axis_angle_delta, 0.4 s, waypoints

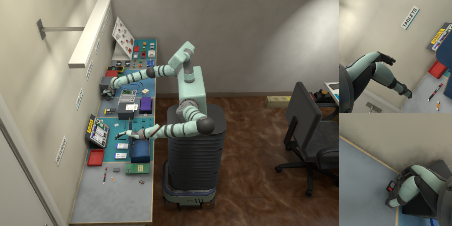R 665 -324 7, 0 0 -100, 94 -33 0, 24, tips 13 14 91, 13 65 92, 6 37 62. L 424 395 275, 56 5 -83, -82 17 -55, 81, tips 13 10 103, 18 -89 104, 3 -89 105. Base. Camera 186 1482 1450, -1 -75 -66, -100 1 0

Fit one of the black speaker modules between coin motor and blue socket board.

right position: 0.0 0.0 -0.7; rotation: -0.36 -0.79 -0.50 0.1; gripper: 2.4; thumb: 0.0 0.0 0.0; index: 0.0 -0.1 0.0; middle: 0.0 0.0 0.0
left position: 0.0 0.0 0.0
base: 0.0 0.0 0.0
